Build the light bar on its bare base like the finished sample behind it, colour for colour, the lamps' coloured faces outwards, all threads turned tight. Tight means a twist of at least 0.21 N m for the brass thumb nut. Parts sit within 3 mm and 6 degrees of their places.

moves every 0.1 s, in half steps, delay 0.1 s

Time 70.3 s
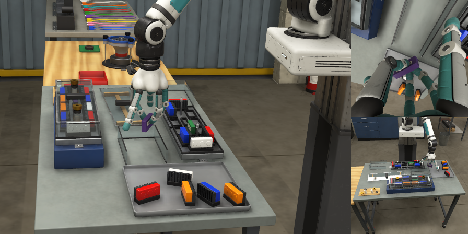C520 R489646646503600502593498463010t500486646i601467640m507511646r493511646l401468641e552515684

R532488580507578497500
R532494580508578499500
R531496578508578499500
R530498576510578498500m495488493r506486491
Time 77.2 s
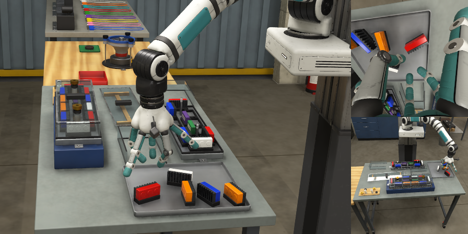C520 R492659592506600505438500579038t500473646i611464631m516522647r484522647l388464629e551551656

R496536480498508501500
R500528494
R500512500
R502504504
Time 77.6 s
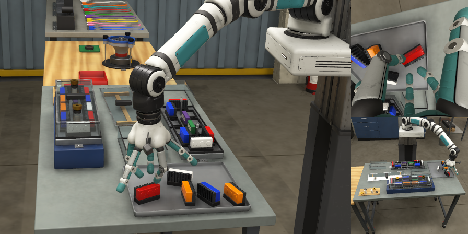C520 R491666589506600505441500581038t500473646i611464631m516522647r484522647l388464629e551560655

hold
hold
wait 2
R503496503
hold
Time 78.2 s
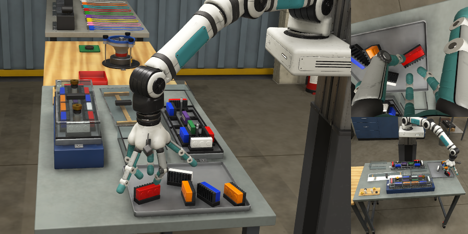C520 R491666589506600504441500581038t500473646i611464631m516522647r484522647l388464629e551560655

hold
R503496503
hold
hold
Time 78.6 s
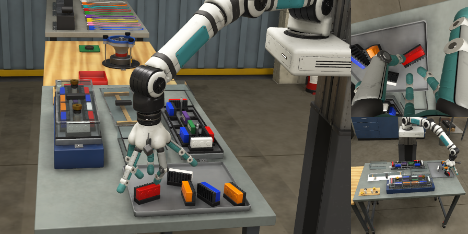C520 R491665589506600504441500581038t500473646i611464631m516522647r484522647l388464629e551560655

R503514503500502500500
R503528503500504500500
R503532503
R503524503t500501500i502499498m499498500r501499500
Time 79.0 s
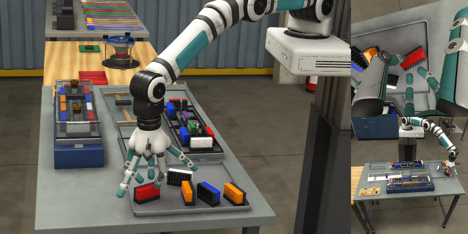C520 R491670589506600504442500582038t500473646i611464631m516522647r484522647l388464629e551562654

R503512503t500504500m497496500r503496500
R502502504t500508500m495493500r505493500
Rt500510500m497496500r506491500
Rt500504501m497495500r503495500
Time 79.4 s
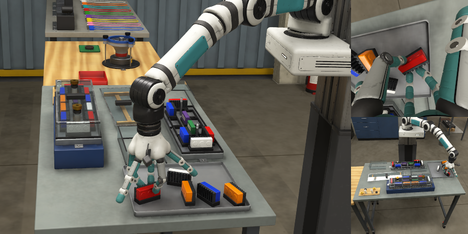C520 R491672589506600504442500582028t500478647i613463629m513518647r487518647l388464629e551565654

Rt500503498m497496498r502497498
Rt500509494i497501502m494491494r505493494l504501504
Rt500516490i494502505m491488491r508488491l506502505
R503494501t500517490i492503507m492488492r508488492l506502505
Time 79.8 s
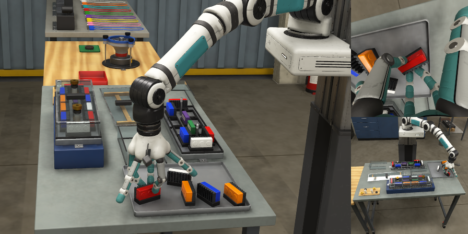C520 R491673589506600504442500582024t500479646i608465633m511516646r489516646l390464632e551565654

R503480501t500517490i494502505l506502505
R503464503i497501502m493487493l506502505
R503442507500498500500i498501501l506502505
R504422516500496500500l506502504
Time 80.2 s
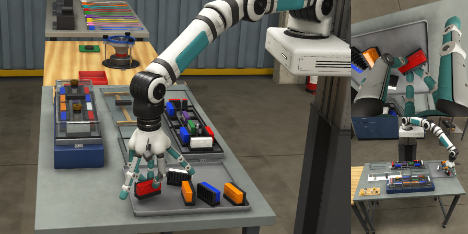C520 R491668589506600504442500582023t500480646i600467640m510516646r490516646l397467637e551562654

R509406535500490500500i501500499r506488493
R512402560499482498500
R517410586501472497500m494486492l504501502
R521426606501468497500r505487493l505501503
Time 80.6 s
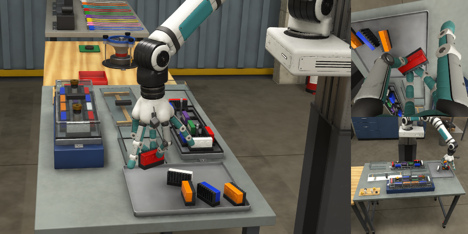C520 R493649598506600504434501575023t500480646i596469643m511516646r490516646l402468641e553541659

R526442617500464496500
R526456624502462495500l504501502
R526470628502462495500
R527478630502464495500
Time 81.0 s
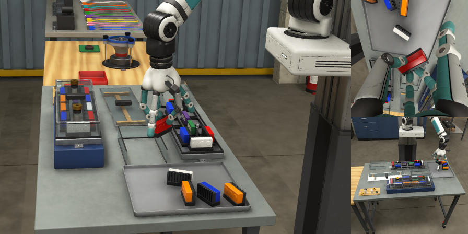C520 R498637624507600506416502554023t500479646i595469643m511516646r489516646l407470644e557518672

R527484630500466496500i504498497l502501501
R527490630500466496500
R528494632502468495500
R527496630503470497500
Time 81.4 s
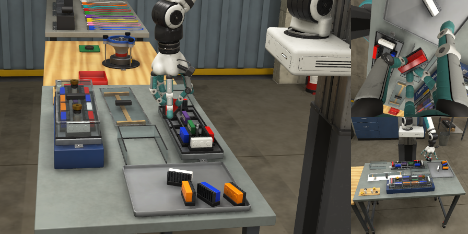C520 R503635651508599508405505531023t500479646i595469643m511516646r489516646l409470645e561505686

R527498630503470497500m495486493r504487494l501501500
R527498630502472495500
R527500630502476495500
R525504631503478497500
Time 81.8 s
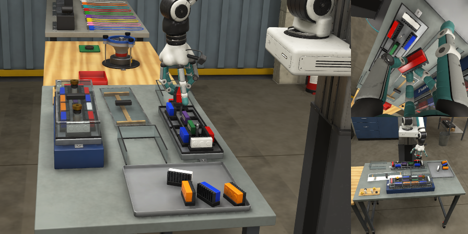C520 R509635679509599510401508510023t500479646i595469643m511516646r489516646l411471645e565497698

R527508630503480497500
R526512628502480495500
R526520628501482497500
R525528626501484497500m496485492
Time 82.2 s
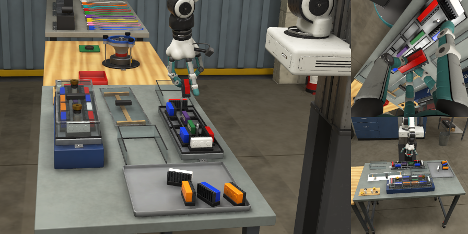C520 R514637707510599512401511494023t500479646i595469643m511516646r489516646l411471645e568493709

R524540622503486497500
R522552614503488497500
R518564594504492498500
R513570571504494498500
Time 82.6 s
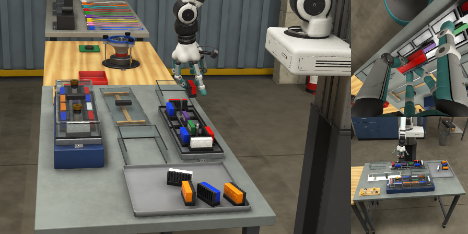C520 R519647732511598514402513484023t500479646i595469643m511515646r489515646l411471645e563496720

R508568544502496499500
R504560524
R504546509
R503530503
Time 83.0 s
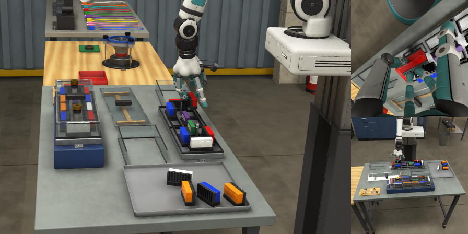C520 R521661741512598515403514482023t500479646i595469643m511515646r489515646l411471645e552504726

R501514502m496486493r503487494
hold
hold
R502498499
hold
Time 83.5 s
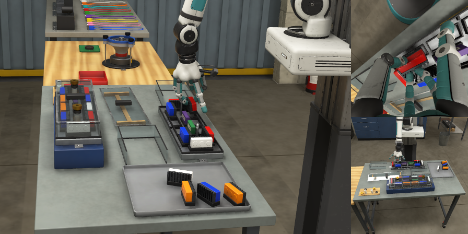C520 R521664741511598515403514482023t500479646i595469643m511515646r489515646l411471645e549507727

hold
hold
R502500499
Rt500518490m497485493r502487494
hold
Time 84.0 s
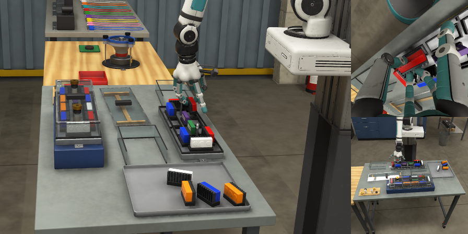C520 R521664740511598515403514482023t500479646i595469643m511515646r489515646l411471645e549507727

hold
R501500502
R501506502
R498508501501502497500
R497506497
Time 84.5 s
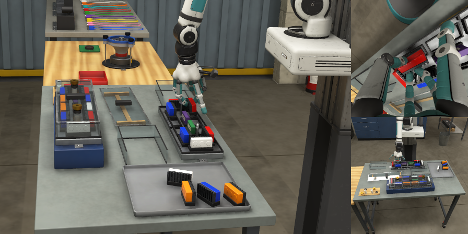C520 R521665740512598515403514483023t500479646i595469643m511515646r489515646l411471645e549508727

R495502493500500500500
R501502497495500509500
R506502504489500515500
R509504507487500516500
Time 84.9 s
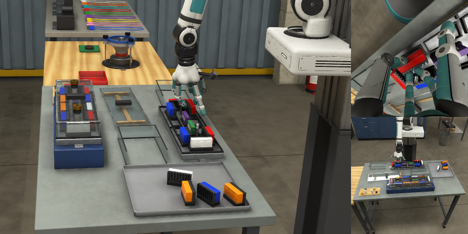C520 R520666740509599513402511483023t500479646i595469643m511515646r489515646l411471645e548509727

R509506507489500515500
R507506506494500511500
R506506504
R505506502
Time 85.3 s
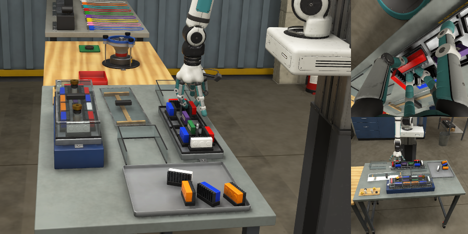C520 R521668741500600507402501482023t500479646i595469643m511515646r489515646l411471645e549508731

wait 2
Rt500513493i503499498m497490495r502491496
R503498501t500504498i501500499m500497499r500497499
Rt500499500i501500500m501500500r499500500
R503498501m501500500r499500500
Ri502499499m501500500r499500500
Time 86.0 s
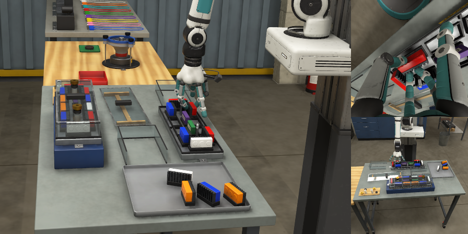C520 R521668741500600507402501482025t500477646i594469644m512516647r489516646l411471645e549508731

Rt500500499m501501500r499501500
Rt500497500i503499498m503504500r497504500l496499498
R504496500t500496500m504504500r496505500
R504482500r497503500
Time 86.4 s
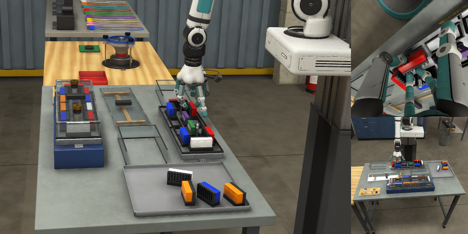C520 R522668741500600507402501482031t500475646i596468643m513519647r487519646l409471644e549508731

R502466499t500499500i507498495l490496494
R500444494500498500500i512497491m501502500r499501500l485495491
R499426483500494500500i510497493r499501500l485495490
R499412457499484498500l490496492
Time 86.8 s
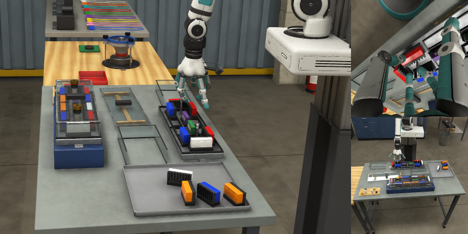C520 R521659740500600507402501481037t500473646i602467638m516521647r485521646l396466637e555503730

R496408430499476498500i508497493l495498495
R492422404497468499500l496499496
R491440387497462497500t500499500i505498495
R491456376497458497500l498499498
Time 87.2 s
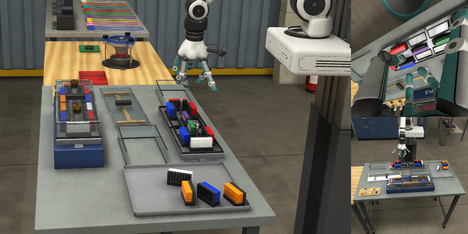C520 R520642723499600506407502462038t500473646i611464631m516522647r484522646l391465633e570492720

R488470370497458497500i502500498l498499498
R490482368497458497500i504499497
R490488368497460497500i503499497l496499496
R490492368497460497500
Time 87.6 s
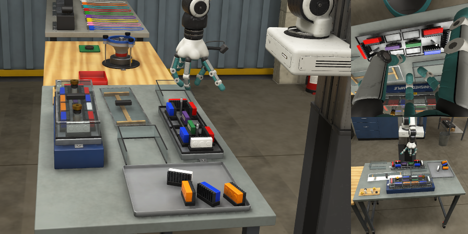C520 R518636695499600505423503436039t500472646i612464630m516522647r484522646l391465633e575490710

R490498368497462497500
R488500368496464500500
R488502368496468500500
R490506368496470500500
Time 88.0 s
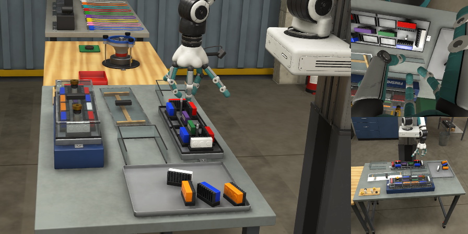C520 R515635666500600504444503417039t500472646i613463629m516522647r484522646l391465633e572493698

R490512368496470500500
R488520370496474500500
R490528374497476499500
R492542378497478499500
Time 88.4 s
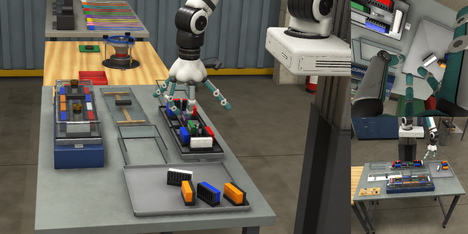C520 R513638637500600502462502408039t500472646i613463629m516522647r484522646l391465633e568501684

R491556387496480500500
R491568408496486500500
R495576432496490502500
R497574462
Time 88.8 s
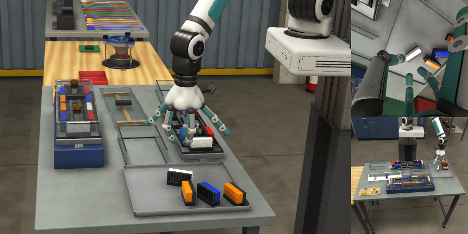C520 R511651614501600501474501403039t500472646i613463629m516522647r484522646l391465633e562516669

R499566483498498501500
R500548496
R503532501
R501514502
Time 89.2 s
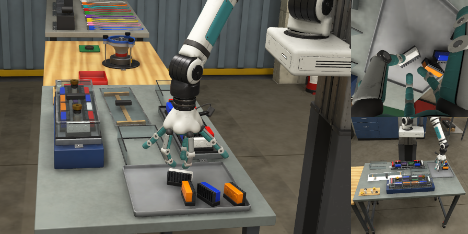C520 R511664610500600501476501403039t500472646i613463629m516522647r484522646l391465633e559527662

hold
hold
R502498504
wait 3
R502496504
hold
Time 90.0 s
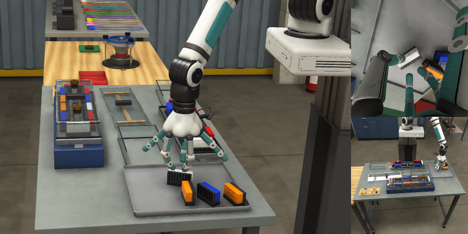C520 R511665610500600500476500403039t500472646i613463629m516522647r484522646l391465633e558528662

hold
hold
R502514504
R502530506
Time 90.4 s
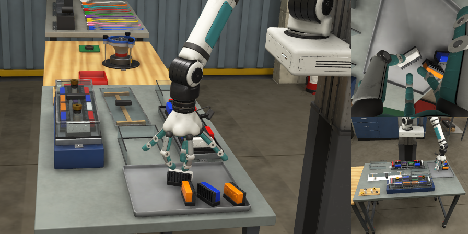C520 R511665610500600500476500403039t500472646i613463629m516522647r484522646l391465633e558528662

R502532504
R501526502t500501500m499498500r501499500
R503514501t500505500m497496500r503496500
Rt500508500m495493500r505493500
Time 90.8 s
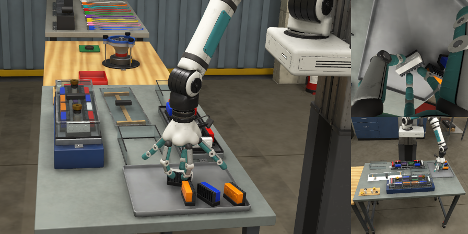C520 R511672611500600500476500403038t500473646i613463629m516521647r484522647l391465633e556532660

Rt500510500m497496500r506492500
R502498504t500505500m496495500r503496500
Rt500503498m497496498r502497498
Rt500509494i496502504m494491494r505492494l499499499
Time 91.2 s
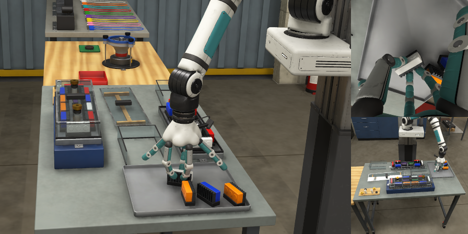C520 R511672611500600500476500403027t500479648i613463629m513518648r488517648l391465633e556533660

Rt500516490i494502505m491487491r508488491l502500502
R501494502t500517490i494502505r508488492l505501504
R501480502i494502505m492488493r507488493l506502505
R503464503500502500500t500517491i494502505l506502504
